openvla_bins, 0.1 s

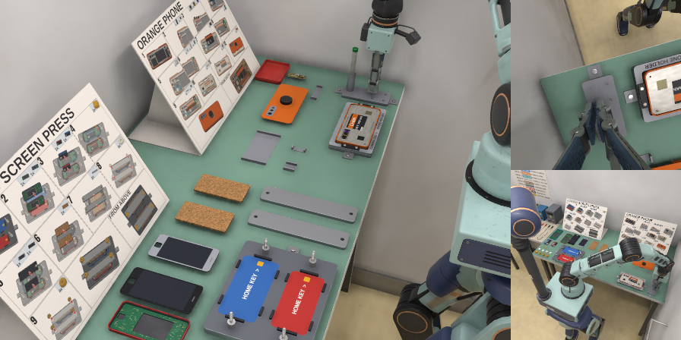R 311 -223 1674, -3 76 65, -34 60 -72, 3. Base. Camera 933, 2 -76 -64

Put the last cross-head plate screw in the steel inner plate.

128 126 126 128 128 128 0 128 128 128
